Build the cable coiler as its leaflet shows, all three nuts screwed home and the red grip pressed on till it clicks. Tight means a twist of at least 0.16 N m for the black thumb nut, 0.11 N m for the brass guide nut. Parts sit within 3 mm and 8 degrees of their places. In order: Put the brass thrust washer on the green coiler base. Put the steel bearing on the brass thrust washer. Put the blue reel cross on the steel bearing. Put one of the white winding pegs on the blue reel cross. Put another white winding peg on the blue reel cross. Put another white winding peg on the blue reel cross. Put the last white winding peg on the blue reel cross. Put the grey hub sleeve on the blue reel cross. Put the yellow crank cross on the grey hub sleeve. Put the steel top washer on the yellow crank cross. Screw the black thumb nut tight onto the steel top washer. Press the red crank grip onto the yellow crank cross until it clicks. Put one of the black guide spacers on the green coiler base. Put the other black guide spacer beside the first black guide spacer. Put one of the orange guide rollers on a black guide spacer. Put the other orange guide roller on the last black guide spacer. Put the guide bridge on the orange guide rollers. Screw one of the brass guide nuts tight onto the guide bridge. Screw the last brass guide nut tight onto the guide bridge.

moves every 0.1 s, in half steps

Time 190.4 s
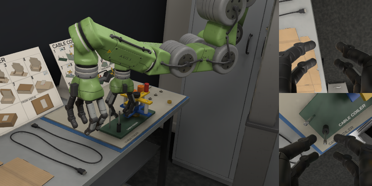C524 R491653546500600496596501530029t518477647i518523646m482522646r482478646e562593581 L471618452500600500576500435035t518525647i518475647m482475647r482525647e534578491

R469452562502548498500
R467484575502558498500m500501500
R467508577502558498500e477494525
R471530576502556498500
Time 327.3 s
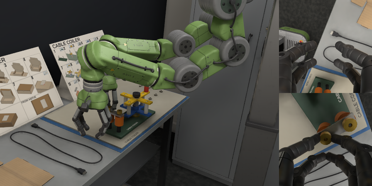C524 R477654553500600500538500408015t519485646i518516646m482506644r482495643e549591580 L472641483500600501402500519032t519524647i518477646m482476647r482524646e544596504

R496498519500614502500
R500498518500612502500
R504498520500612500500
R508498517500614500500
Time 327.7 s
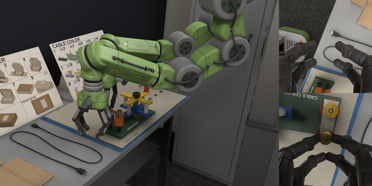C524 R477654556500600500455500411015t519485646i518516646m482506644r482495643e550593582 L472641483500600501402500519032t519524647i518477646m482476647r482524646e544596504

R510498517500614500500
R514498514500612500500
R518498512500612500500
R519498508500614500500
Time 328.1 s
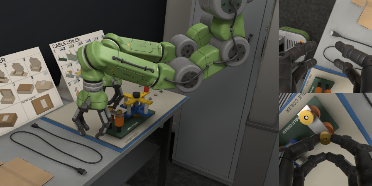C524 R480654559500600500403500476015t519485647i518516646m482506644r482495643e553596583 L472641483500600501402500519032t519524647i518477646m482476647r482524646e544596504

R519498504500606500500
R512498501500566500500
hold
hold
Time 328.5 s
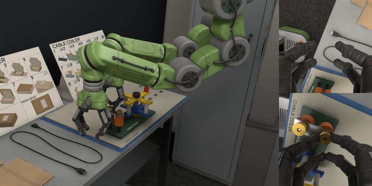C524 R482654559500600500401500516015t519484647i518515646m482506644r482495643e555598584 L472641483500600501402500519032t519524647i518477646m482476647r482524646e544596504

hold
Rt500507498i500491497m500495498r500504498
R502498502500496500500t500501500i500500501m500499500r500501500
R500496502500484502500t500499500i500501500m500501500r500499500
R496494502500466502500t500499500i500502500m500502500r500499500
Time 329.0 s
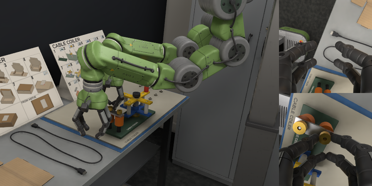C524 R481654559500600500400500507018t519482647i518517647m482508644r482493644e554598584 L472641483500600501402500519032t519524647i518477646m482476647r482524646e544596504

R492494501500432500500t500498499i500502499m500502499r500498499
R488496499500402500500i500503500m500503500r500497500
R485498496500390500500t500495499i500505500m500509501r500490501
R487498492500388500500t500496500m500510502r500489502
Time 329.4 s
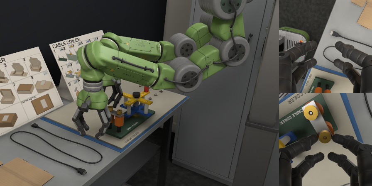C524 R478653558500600500421500438026t519479646i518521647m482513644r482487644e552595583 L472641483500600501402500519032t519524647i518477646m482476647r482524646e544596504

R490498487500386500500t500498500i500502500m500509502r500490502
R494498485500386502500t500501500m500506502r500494502
R498498484500386502500r500496501
R502498484500388500500r500498501
